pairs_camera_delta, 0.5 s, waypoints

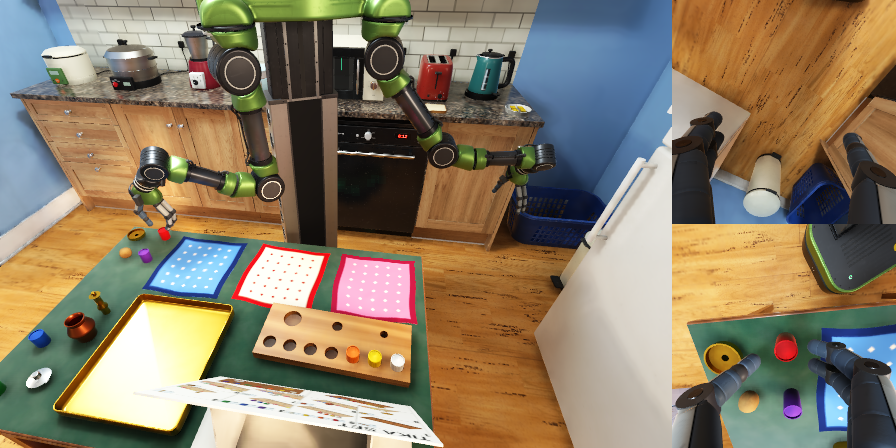R -576 -2 1070, 1 77 63, 99 9 -12, 51, tips 0 -35 145, 12 34 147, -12 34 147. L 693 -99 1326, 0 77 63, -32 -60 73, 126, tips 0 75 145, 12 -74 147, -12 -74 147. Base. Camera 1534, 0 -78 -63

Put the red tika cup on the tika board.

R: position x=+0 y=+23 z=+18 rotation rx=-0.1 ry=-0.1 rz=+0.1 grip=+1 thumb thumb_x=+0 thumb_y=+0 thumb_z=+0 index index_x=+0 index_y=+1 index_z=+0 middle middle_x=+0 middle_y=+0 middle_z=+0 | L: position x=+0 y=+0 z=+0 rotation rx=+0.0 ry=+0.0 rz=-0.1 | base forward=+0 left=+0 turn_left=+0.0
